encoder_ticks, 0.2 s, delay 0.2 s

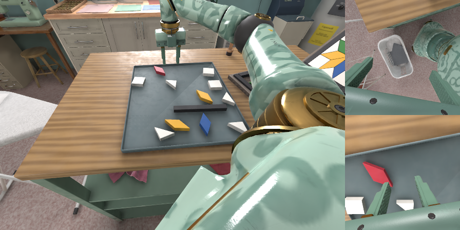R joints 103 64 -84 70 -135 123 5, 529 -512 1000, -1 -1 -100, -67 -75 1, 47. L joints 136 27 -91 107 163 -116 -135, 385 76 1161, 1 -1 -100, -97 -26 -1, 110. Torso joints 278. Base. Head -50 48. Camera 141 -61 1312, 43 -51 -74, -77 -64 0
3215,2778,1092,2845,515,3445,2106,47,3592,2355,1016,3270,3908,727,516,110,278,0,0,2048,1479,2594

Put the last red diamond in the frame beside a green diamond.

3204,2681,1088,2754,529,3408,2029,47,3592,2354,1016,3269,3908,727,516,110,278,0,0,2048,1479,2594
